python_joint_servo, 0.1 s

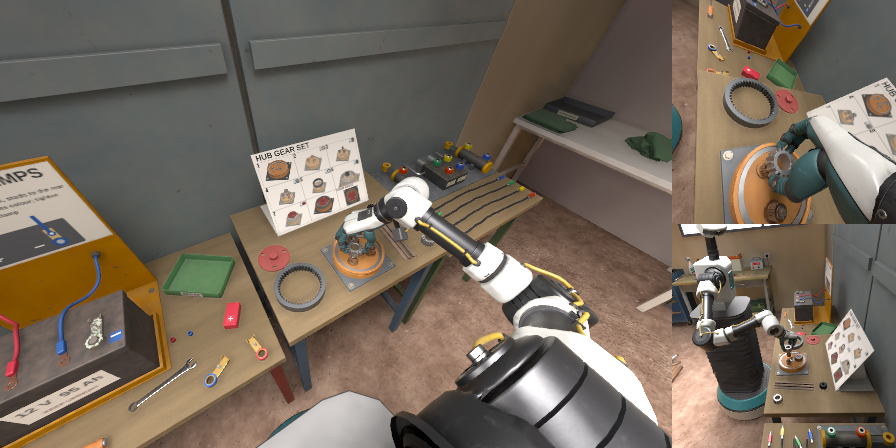R joints 5 56 114 77 -71 -30, 432 -344 94, -1 0 -100, 65 76 0, 36, tips 15 21 124, 24 72 125, 6 71 125, -10 43 56, -22 42 51. Torso joints 292. Base. Camera 99 -50 648, 57 -39 -72, -53 -85 4
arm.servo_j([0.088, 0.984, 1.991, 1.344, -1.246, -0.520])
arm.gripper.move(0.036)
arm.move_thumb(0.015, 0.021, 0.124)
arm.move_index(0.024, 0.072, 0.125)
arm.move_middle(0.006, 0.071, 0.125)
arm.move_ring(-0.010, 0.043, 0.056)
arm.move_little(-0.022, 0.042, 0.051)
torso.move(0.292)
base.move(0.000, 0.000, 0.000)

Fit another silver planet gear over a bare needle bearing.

arm.servo_j([0.094, 0.972, 1.977, 1.349, -1.258, -0.549])
arm.gripper.move(0.021)
arm.move_thumb(0.017, 0.048, 0.116)
arm.move_index(0.022, 0.058, 0.122)
arm.move_middle(0.006, 0.058, 0.120)
arm.move_little(-0.021, 0.041, 0.051)
